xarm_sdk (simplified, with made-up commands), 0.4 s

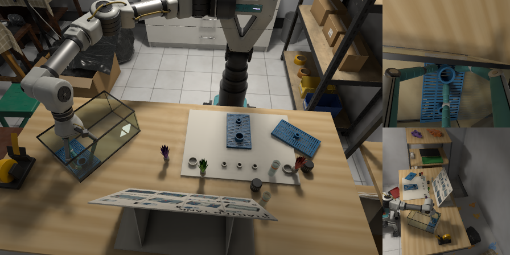R 715 -551 33, 22 0 -97, 58 -80 13, 41, tips 0 -27 199, 23 14 200, -24 14 200. Base. Camera 1099 -83 795, -61 -10 -79, -14 99 -2
arm.set_servo_cartesian([714.6, -551.4, 32.7, 172.4, -10.4, 37.5])
arm.set_gripper_position(201)
arm.move_thumb(0.0, -27.0, 199.2)
arm.move_index(23.2, 13.7, 199.6)
arm.move_middle(-23.8, 13.5, 199.6)
base.move(0.0, 0.0, 0.0)

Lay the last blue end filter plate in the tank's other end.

arm.set_servo_cartesian([711.2, -551.3, 61.4, 172.4, -10.4, 37.5])
arm.set_gripper_position(207)
arm.move_thumb(0.0, -27.6, 199.2)
arm.move_index(23.7, 14.2, 199.6)
arm.move_middle(-24.6, 13.7, 199.6)
base.move(0.0, 0.1, 0.0)
